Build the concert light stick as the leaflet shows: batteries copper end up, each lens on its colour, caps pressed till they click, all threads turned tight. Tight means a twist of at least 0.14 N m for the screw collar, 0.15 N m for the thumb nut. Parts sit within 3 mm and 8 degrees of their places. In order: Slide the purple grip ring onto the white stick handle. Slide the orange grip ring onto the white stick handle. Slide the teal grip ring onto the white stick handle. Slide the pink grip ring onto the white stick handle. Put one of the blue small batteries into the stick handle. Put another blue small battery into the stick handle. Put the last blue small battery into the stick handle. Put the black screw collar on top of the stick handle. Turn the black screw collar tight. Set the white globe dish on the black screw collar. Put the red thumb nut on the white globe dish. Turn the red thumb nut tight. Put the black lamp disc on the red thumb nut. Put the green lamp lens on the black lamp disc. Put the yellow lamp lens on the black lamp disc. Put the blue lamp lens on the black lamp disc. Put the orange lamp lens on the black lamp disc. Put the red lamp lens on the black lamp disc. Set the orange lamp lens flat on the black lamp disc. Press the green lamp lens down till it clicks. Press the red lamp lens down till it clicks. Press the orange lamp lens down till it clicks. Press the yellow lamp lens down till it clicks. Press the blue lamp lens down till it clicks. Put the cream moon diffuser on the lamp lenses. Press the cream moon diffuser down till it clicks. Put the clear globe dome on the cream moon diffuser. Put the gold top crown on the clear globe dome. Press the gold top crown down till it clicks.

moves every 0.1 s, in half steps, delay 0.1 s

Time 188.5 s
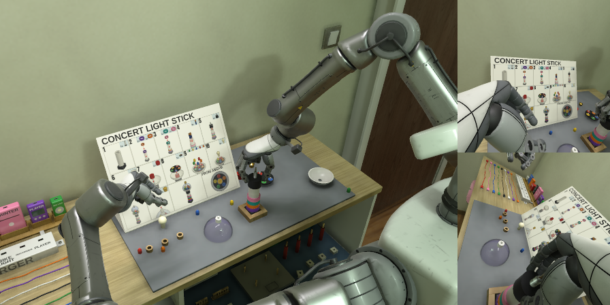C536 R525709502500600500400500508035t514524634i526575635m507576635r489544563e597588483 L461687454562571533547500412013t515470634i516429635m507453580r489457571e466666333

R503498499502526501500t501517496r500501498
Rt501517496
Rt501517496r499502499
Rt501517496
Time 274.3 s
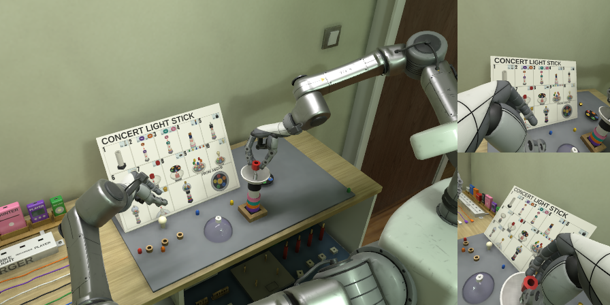C536 R526695502478595478416494554017t516533634i525567635m506566635r489547560e636616522 L461687454562571533547500412013t515470634i516429635m507453580r489457571e466666333

R504508500497500501500t499516495
R504512500t499516495m501494498
R503516499t499516495
R503520499t499516495
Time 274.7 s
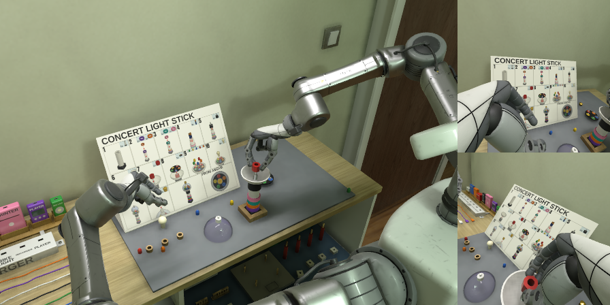C536 R526697503478595476416495554017t516533634i525567635m506566635r489547560e636617522 L461687454562571533547500412013t515470634i516429635m507453580r489457571e466666333

R503518499t499516495
R503516499t499516495
R503516499t499516495
R503516499t498516495
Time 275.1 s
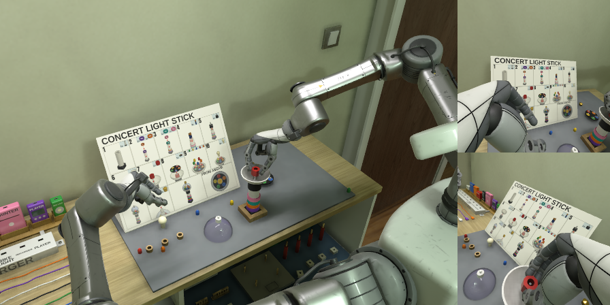C536 R526701502478595476416495554017t516533634i525567635m507566635r489547560e635620523 L461687454562571533547500412013t515470634i516429635m507453580r489457571e466666333

Rt498516495e490500498
R504502500t498516495
Rt498516495
Rt498516495i499492498
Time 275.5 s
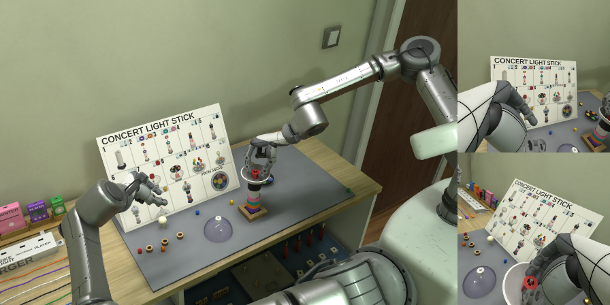C536 R526703502478595476416495554017t516533634i525567635m507566635r489547560e634620523 L461687454562571533547500412013t515470634i516429635m507453580r489457571e466666333

R503500499t498516495
Rt498516495
Rt499510497i499495498m499495498
Rt500502500i500499500m500499500
R503500499502498501500t500499500i500501500m500501500
R503498499502496501500
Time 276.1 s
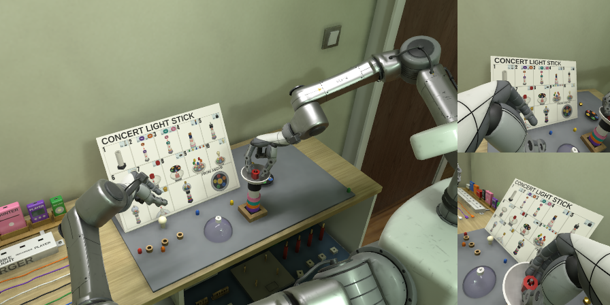C536 R526703502478595476416494554019t515532634i526568636m507566635r489547560e634620523 L461687454562571533547500412013t515470634i516429635m507453580r489457571e466666333

Ri500501500m500501500
R503498499500498500500t500499500i500501500m500501500
R503498499503498499500t499497500i500504500m500504500
R501498496510500496500t499494500i500505500m500508500r500498504
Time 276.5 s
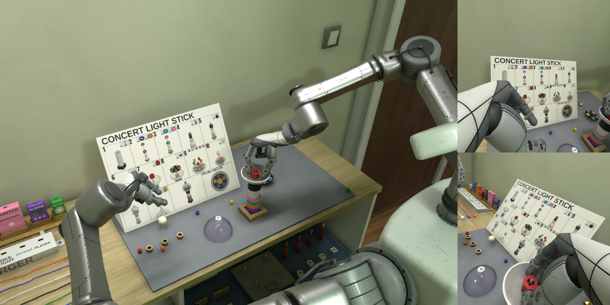C536 R526703503479595477415494552022t515531634i526570636m507568635r489547560e634620523 L461687454562571533547500412013t515470634i516429635m507453580r489457571e466666333

R500496494520502488500t499496500m500506500r500499506
R499496491528506483500r500499506
R497496490531508482500r500499506
R499498491526506484500
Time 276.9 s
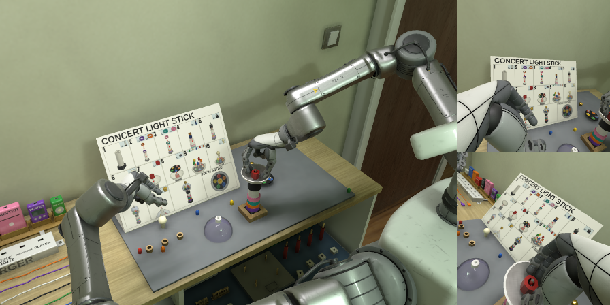C536 R526703502487599492416493553032t515526634i526574636m507575635r489545567e628615520 L461687454562571533547500412013t515470634i516429635m507453580r489457571e466666333

R502498494518504488500r500499503
R504498500509502495500
hold
Rr500500501
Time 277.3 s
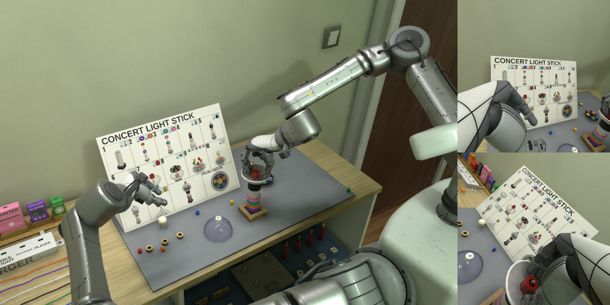C536 R526703502494600503417493555032t515526634i526574636m507575635r489544571e621611515 L461687454562571533547500412013t515470634i516429635m507453580r489457571e466666333

hold
hold
R501498498t500501500i500499500m500499500
R501500498t501505500i500495500m500496500
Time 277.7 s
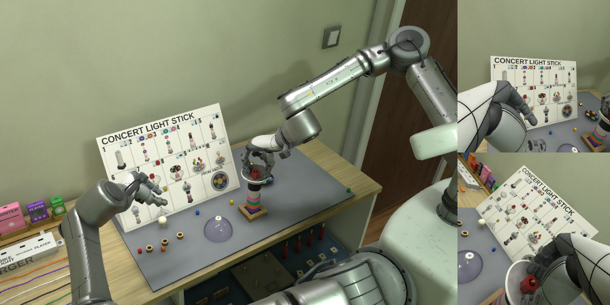C536 R526703502494600503417493555032t515526634i526574636m507575635r489544571e621610515 L461687454562571533547500412013t515470634i516429635m507453580r489457571e466666333

Rt501505500i500494500m500495500
R503498499500504500500t501505500i500494500m500495500
R504498500500514500500t501504500i500494500m500495500
R503498499500530500500t500501500i500494500m500495500
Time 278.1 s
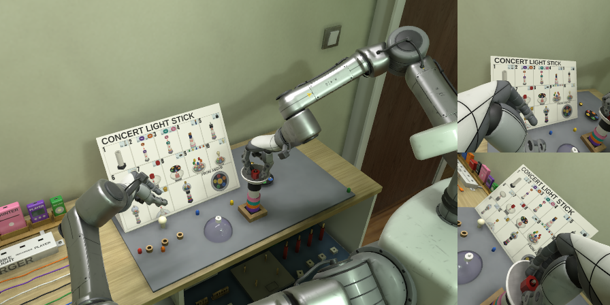C536 R526703502494600504418493557021t515531634i526568636m507569635r489544571e620611515 L461687454562571533547500412013t515470634i516429635m507453580r489457571e466666333

R501498498500562500500t500499500i499499500m500498500
R499500497500592500500t501509497i499496498m499497498r500500499e406496454
R500500496501606498500t502518495i499494497m499495497r500500497
R501498496503608499500t502522493i498491497m499491496
